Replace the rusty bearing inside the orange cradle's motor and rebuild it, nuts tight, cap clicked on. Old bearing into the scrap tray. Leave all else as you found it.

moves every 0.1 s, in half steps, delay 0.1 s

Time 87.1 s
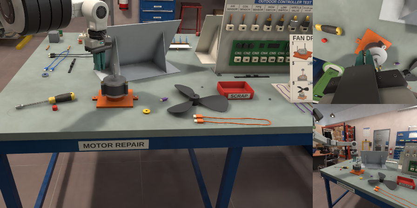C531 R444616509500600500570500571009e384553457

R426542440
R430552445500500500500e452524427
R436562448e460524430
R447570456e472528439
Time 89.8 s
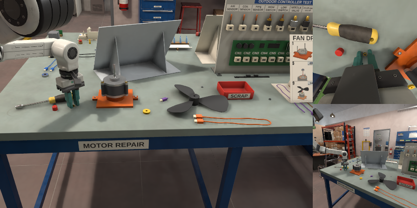C531 R421647490500600500570500571019e369568429

R514440503500510500500
R528428509500518500500
R539428515500528500500e505456543
R549434517500534500500
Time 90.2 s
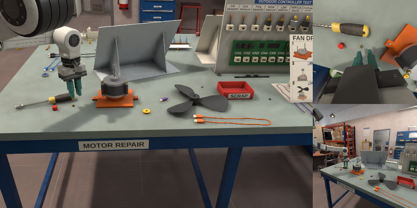C531 R426633492500600500578500562019e369561434

R552442517500536500500
R552452517500534500500
R552458517500534500500
R553462518500536500500
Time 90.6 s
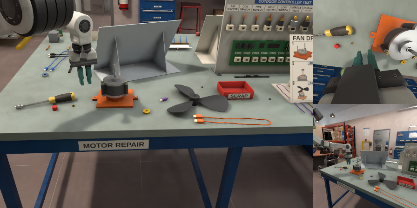C531 R437622496500600500592500540019e373555444

R551470518500536500500
R551480518500534500500e534482545
R546492517500532500500e532486539
R538506511500526500500
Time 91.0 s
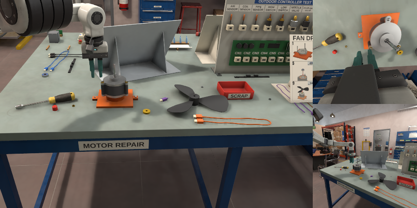C531 R448618500500600500599500516019e380551453

R521516505
R507516502500504500500
hold
R500502500
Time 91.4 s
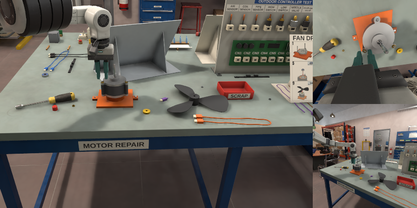C531 R451620500500600500600500509019e382553455

hold
hold
R500510500
R499520499
R499524499
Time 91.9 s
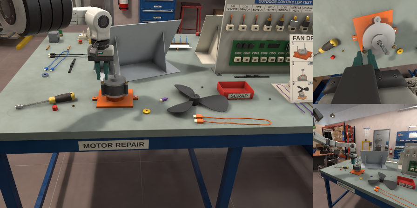C531 R451622500500600500600500510019e382553455

R499518501
R500510500
hold
hold
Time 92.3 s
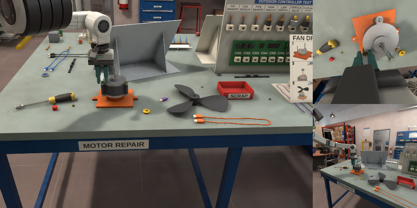C531 R450625500500600500600500510019e383556454

R500500500500500500481
hold
hold
hold
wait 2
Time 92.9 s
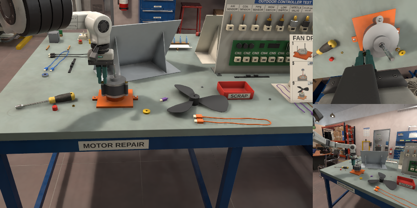C531 R450625500500600500600500510009e383556454

hold
hold
R500500500500462500500e500506497
R500500500500426500500
R501500499499410499500e502524490
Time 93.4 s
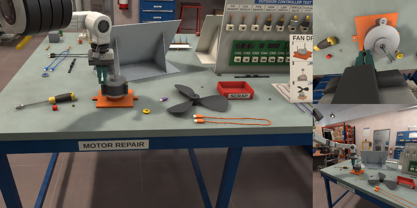C531 R450625500500600500594500535009e383557454

R501500499500408500500
R501500499500408500500e503522492
R503498500500408500500
R503498500501408499500
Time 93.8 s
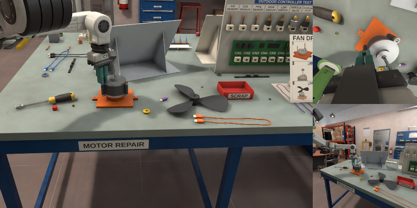C531 R450625500499600500551501586009e384562452

R503498500501408499500e503526489
R501498501500408497500
R501498501500414497510
R501498501501446499500
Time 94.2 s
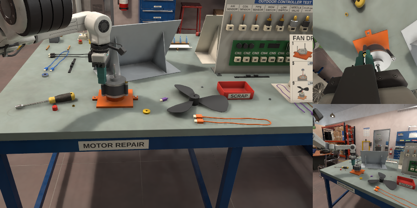C531 R450625500500600500488500599009e385568450

R501498501500480500500
hold
hold
R501500499
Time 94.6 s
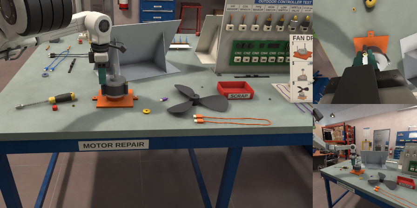C531 R450625501500600500479500598019e386569449

R501500499501508499500
R500500500500544500500e493480507
R500500500500586500500
R500498500500606500500e491464514
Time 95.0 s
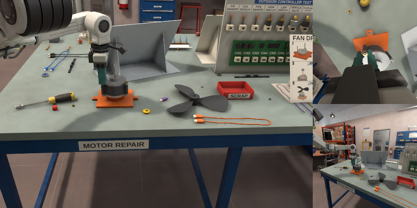C531 R450625501500600500510500599019e385566451

R501498499500610500500
R500500500500610500500e495468513
R500500500501610499500
R500498500501610499500e491466508
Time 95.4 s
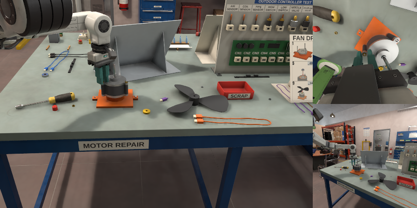C531 R451625500500600500579500562019e383560453

R500500500500610500500
R500500500500610500500
R499500499500610500500e498472510
R499498499500610500500
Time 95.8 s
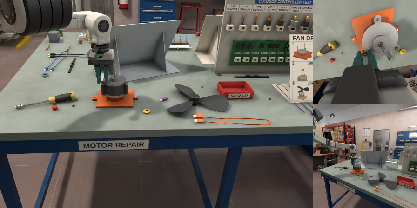C531 R451625500500600500600500496019e383555454

R500498500501610501500
R501500499500610500500e500476508
R500500500500610500500
R500498500500610500500
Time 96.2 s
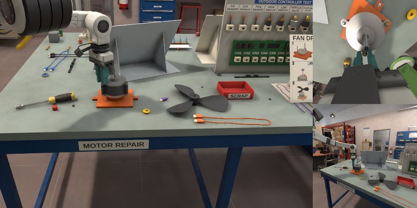C531 R451625500500600500558500419019e383549457

R500498500500610500500e500480506
R500500500500610500500
R500500500501610499500
R500500500501610499500e501484504
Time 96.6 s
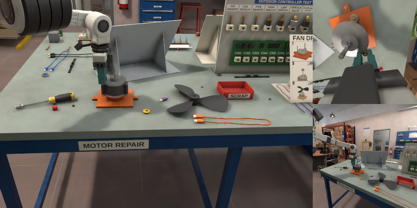C531 R451625500500600500482500402019e383545458

R500498500500610500500
R500498500500610500500e505482509
R499500499500610500500
R500500500501610499500e501484504
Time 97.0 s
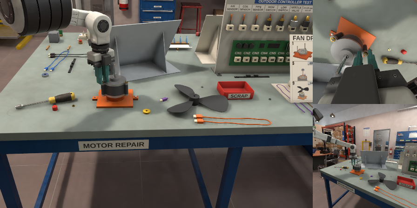C531 R450625500500600500417500445019e383542459

R500498500501610499500
R500500500500610500500
R501500499500602500500e506490506
R501500499500566500500
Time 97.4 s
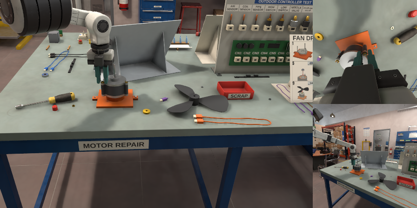C531 R450625501500600500401500512019e384540460

hold
R500500500500504500500
hold
R500498500500500500481
hold
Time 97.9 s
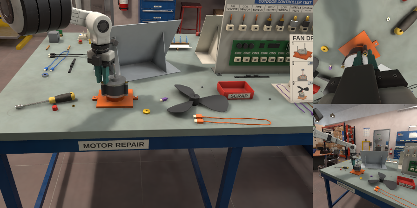C531 R451625500500600500405500531019e384539460

hold
hold
R500500500
hold
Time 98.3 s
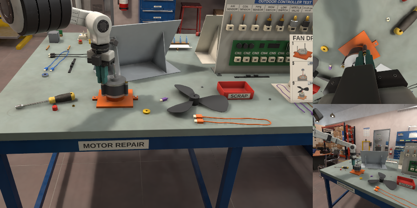C531 R450625500500600500405500531009e384538460

R500500500500492500500
R500500500500456500500
R500500500500416500500e497506497
R500500500500394500500
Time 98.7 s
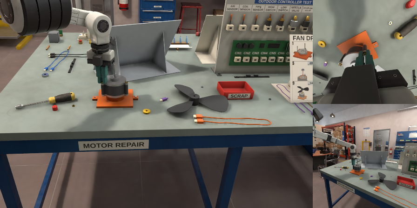C531 R450625500500600500401500510009e384539460

R500500500500392500500
R500500500500392500500e500514497
R501500499500390500500
R501500499500390500500e499514496
